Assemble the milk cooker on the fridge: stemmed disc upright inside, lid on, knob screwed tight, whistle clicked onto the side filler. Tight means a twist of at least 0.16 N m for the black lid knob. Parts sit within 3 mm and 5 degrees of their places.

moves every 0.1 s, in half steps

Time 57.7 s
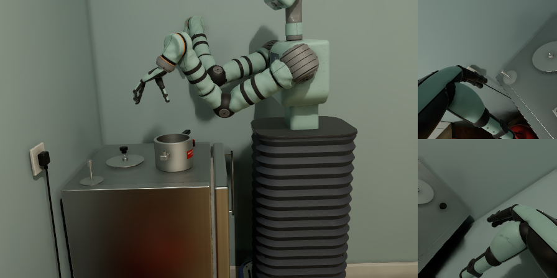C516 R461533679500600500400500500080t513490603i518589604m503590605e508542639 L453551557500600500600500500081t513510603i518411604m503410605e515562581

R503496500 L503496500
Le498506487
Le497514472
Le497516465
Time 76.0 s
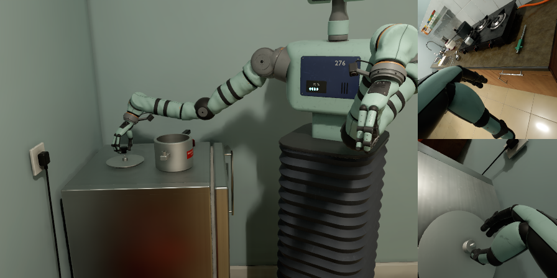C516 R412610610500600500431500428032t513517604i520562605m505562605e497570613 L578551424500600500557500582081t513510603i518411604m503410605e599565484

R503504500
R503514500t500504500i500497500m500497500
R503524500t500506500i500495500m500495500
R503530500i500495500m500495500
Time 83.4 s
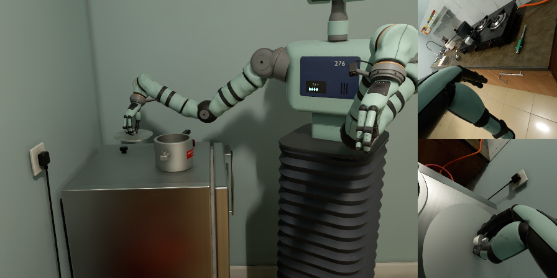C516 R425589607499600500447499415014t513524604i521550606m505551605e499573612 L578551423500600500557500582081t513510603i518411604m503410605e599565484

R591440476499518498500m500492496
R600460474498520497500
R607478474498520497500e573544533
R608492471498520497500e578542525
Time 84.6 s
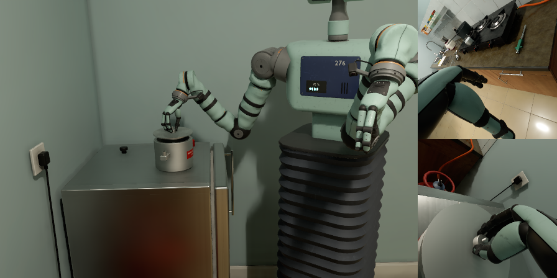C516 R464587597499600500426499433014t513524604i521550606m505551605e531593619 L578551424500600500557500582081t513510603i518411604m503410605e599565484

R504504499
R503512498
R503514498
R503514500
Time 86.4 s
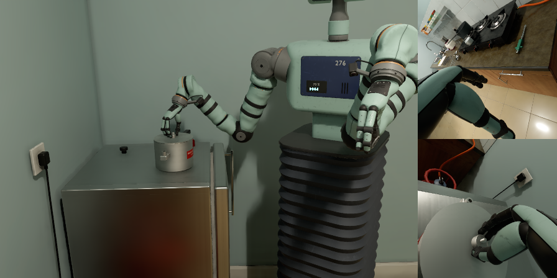C516 R463591597500600500425500434022t513520604i521554606m506555605e532595615 L578551424500600500557500582081t513510603i518411604m503410605e599565484

R470478530498518501500t500496500i500508499m500506500e471490501
R447482546500526500500t500501500i499503500m500502500e455486493
R429490556501534502500t500496500i499505500m500506500e449484485
R421496565501540502500t500493500i500508500m500509500e449482480
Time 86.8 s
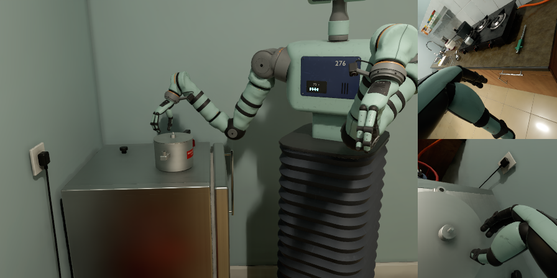C516 R452588606500600499414500449032t513516604i520562605m506561605e524592614 L578551424500600500557500582081t513510603i518411604m503410605e599565484

R418502567501542502500e451478486
R418506567501542502500e454474494
R420510568502542503500
R420514568504542502500
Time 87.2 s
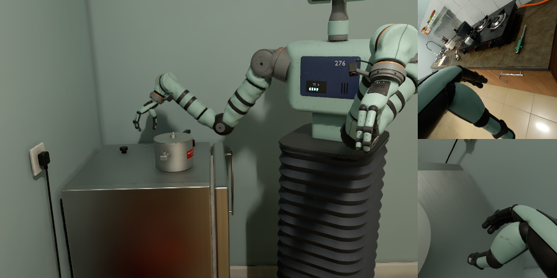C516 R432591621501600499402501478046t513510604i520569605m506569605e513586613 L578551424500600500557500582081t513510603i518411604m503410605e599565484

R422520566504540502500
R422524566502540503500
R421530565502540503500
R426538561502538503500
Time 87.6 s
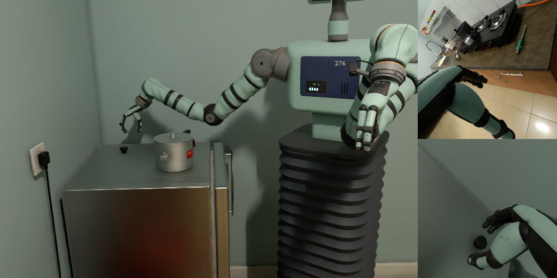C516 R414597635502600499400502508047t513509604i520569605m506569605e503576617 L578551424500600500557500582081t513510603i518411604m503410605e599565484

R437544553504534505500
R452546542504526505500
R473538524502516503500
R493526510
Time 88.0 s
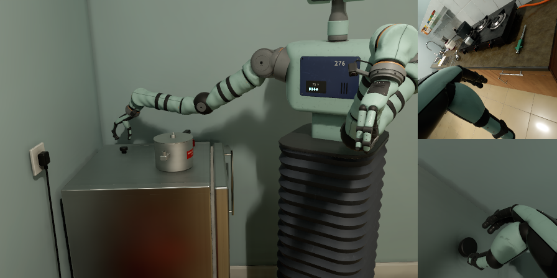C516 R403608644501600499404501528047t513509604i520569605m506569605e496566619 L578551424500600500557500582081t513510603i518411604m503410605e599565484

R501512504
hold
hold
hold
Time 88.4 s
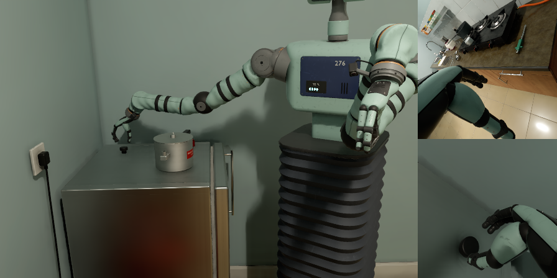C516 R402610644500600500404500528047t513509604i520569605m506569605e496565619 L578551424500600500557500582081t513510603i518411604m503410605e599565484

R503504500
R503514500t500504500i500497500m500497500
R503524500t500506500i500495500m500495500
R503530500t500506500i500495500
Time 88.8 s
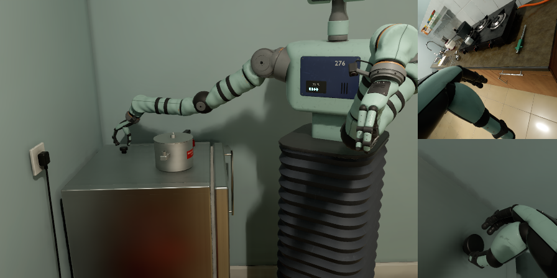C516 R402613644500600500404500528041t513512604i520566605m506567605e495565619 L578551424500600500557500582081t513510603i518411604m503410605e599565484

R504526499t500505500i500495500m500495500
R504516499t500504500i500495500m500495500
R504506499t500504500i500495500m500495500
Rt500504500i500496500m500495500
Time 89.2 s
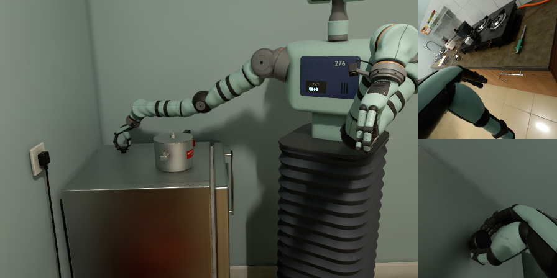C516 R402618644500600500404500528030t513517605i521560605m506561605e495564619 L578551424500600500557500582081t513510603i518411604m503410605e599565484

Rt499500500i499500500m500499500
Rt500508499i499498500m500497499
Rt501516497i499494499m500494498
Rt502521494i499491498m499491497
hold
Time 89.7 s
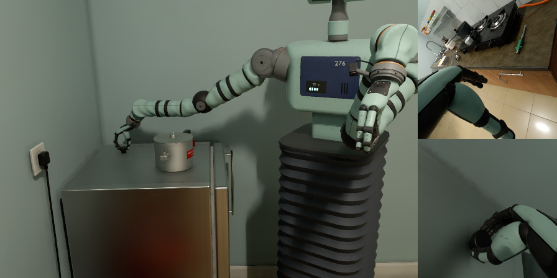C516 R402618644500600500404500528027t513520604i520560605m505560605e495565619 L578551424500600500557500582081t513510603i518411604m503410605e599565484

Rt501520494i499489497m500488496
hold
hold
R505486496500498500500
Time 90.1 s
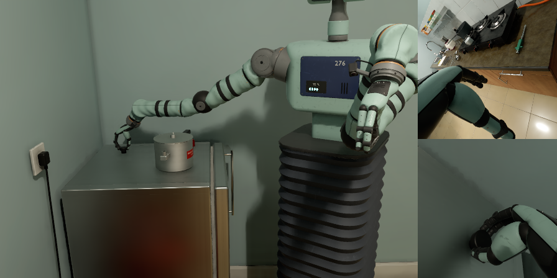C516 R402618644500600500404500528027t513519604i521559605m506560605e495565619 L578551424500600500557500582081t513510603i518411604m503410605e599565484

R513474491500490500500
R528460480500476500500
R545448470500462500500
R556444462500452500500
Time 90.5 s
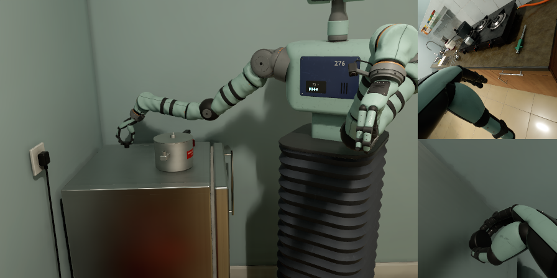C516 R409609639500600500400500506027t513519604i521559605m506560605e501573620 L578551424500600500557500582081t513510603i518411604m503410605e599565484

R562444455500444500500
R563446454499442498500
R563450454499442498500
R562454453499440498500
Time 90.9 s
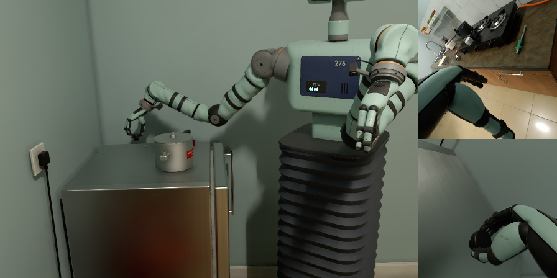C516 R423598628499600501407499463027t513519604i521559605m506560605e509579621 L578551424500600500557500582081t513510603i518411604m503410605e599565484

R562454453498440497500
R563456454498442497500e508500511
R563458454499442498500
R562458453499440498500
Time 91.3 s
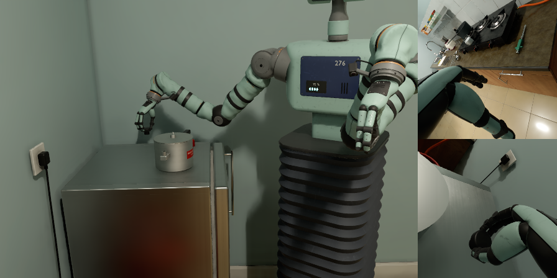C516 R436589618499600501432500427027t513519604i521559605m506560605e513581625 L578551424500600500557500582081t513510603i518411604m503410605e599565484

R562460453498440497500
R563462454498442497500
R563464454498442497500t503520494e508476541
R563468454498442497500e504474536
